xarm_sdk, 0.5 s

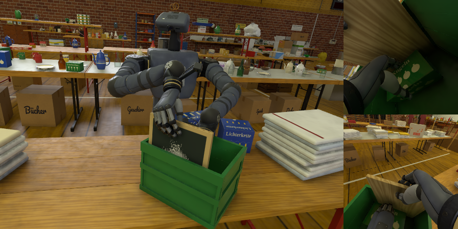R 763 -131 278, 43 29 -86, 67 -73 9, 6, tips 15 36 124, 24 57 124, 3 57 128, -13 58 122, -28 61 109. L 738 -64 92, 25 -1 -97, -65 74 -17, 92, tips 15 9 124, 21 -101 126, 4 -95 126, -12 -101 122, -28 -101 104. Camera 1346 -299 571, -90 22 -37, 21 98 7
right.set_servo_cartesian([763.0, -130.8, 277.8, 174.0, -30.5, 45.7])
right.set_gripper_position(57)
right.move_thumb(14.8, 35.9, 123.9)
right.move_index(23.6, 57.4, 124.3)
right.move_middle(3.0, 57.1, 127.9)
right.move_ring(-12.9, 57.7, 121.7)
right.move_little(-27.8, 60.8, 109.5)
left.set_servo_cartesian([738.5, -63.6, 92.0, -170.0, 10.2, -136.6])
left.set_gripper_position(813)
left.move_thumb(15.1, 9.1, 123.9)
left.move_index(20.7, -100.7, 125.8)
left.move_middle(4.4, -94.7, 125.9)
left.move_ring(-12.0, -100.9, 121.5)
left.move_little(-27.9, -100.8, 104.3)

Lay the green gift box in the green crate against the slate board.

right.set_servo_cartesian([762.5, -130.9, 277.3, 174.1, -30.6, 45.7])
right.set_gripper_position(125)
right.move_thumb(15.1, 31.1, 125.2)
right.move_index(23.6, 61.8, 124.8)
right.move_middle(3.0, 61.4, 128.2)
right.move_ring(-13.0, 62.6, 122.0)
right.move_little(-27.8, 64.9, 109.5)
left.set_servo_cartesian([736.4, -53.0, 167.4, -170.3, 10.2, -136.6])
left.set_gripper_position(850)
left.move_thumb(14.9, 7.8, 124.4)
left.move_index(20.7, -102.7, 124.8)
left.move_middle(3.5, -111.7, 123.0)
left.move_ring(-13.1, -103.9, 121.5)
left.move_little(-27.9, -101.0, 104.8)
